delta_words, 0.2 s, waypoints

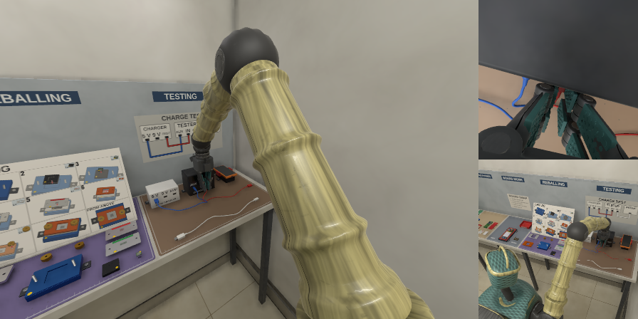R -164 419 744, 1 100 0, 81 -1 58, 11. Base. Camera 475, 0 36 93, 100 0 0

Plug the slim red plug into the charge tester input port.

R left 4 away 5 tipaway 0 close 11 B500500500
